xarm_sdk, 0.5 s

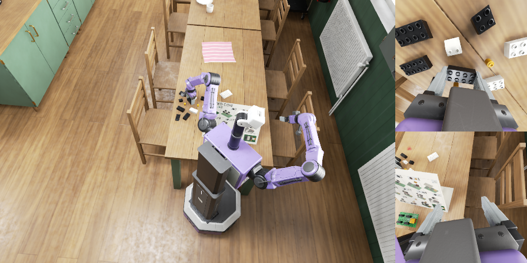R 506 -70 1091, 31 57 -76, 88 -48 0, 94. L 264 643 785, 0 0 -100, -14 -99 0, 62. Base. Camera -642 -405 2431, 38 39 -84, 76 -65 4
right.set_servo_cartesian([505.6, -70.3, 1091.0, -179.8, -40.3, 61.3])
right.set_gripper_position(850)
left.set_servo_cartesian([263.8, 642.7, 784.5, -180.0, -0.2, -7.8])
left.set_gripper_position(563)
base.move(0.0, 0.0, 0.0)

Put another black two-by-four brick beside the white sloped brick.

right.set_servo_cartesian([505.5, -70.1, 1091.1, -179.9, -40.3, 61.3])
left.set_servo_cartesian([263.4, 643.1, 768.1, -180.0, -0.2, -7.7])
left.set_gripper_position(474)
